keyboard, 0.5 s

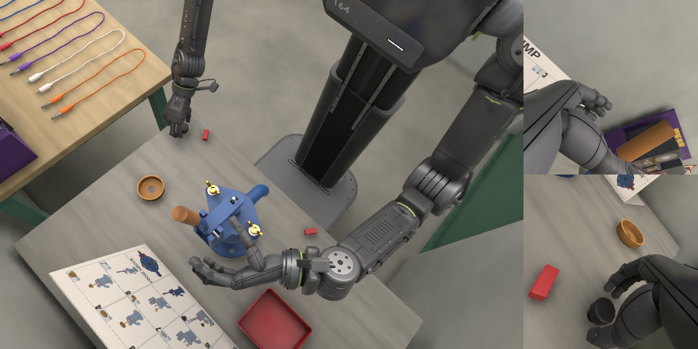R -152 934 533, 0 100 0, -40 0 -92, 44, tips 13 10 105, 20 67 105, 6 67 105, -9 34 55, -18 33 50. L -23 555 109, -74 -15 65, 67 -25 70, 75, tips 12 6 104, 18 -83 106, 4 -82 106, -10 -83 102, -24 -74 91. Base. Camera 962, 9 92 38, 100 -9 0

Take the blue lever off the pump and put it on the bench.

R> r33 x1 L> a26 r5 w24 x31 thumb 0 -12 0 index 0 10 0 middle 0 11 0 ring 0 10 0 little 1 1 0
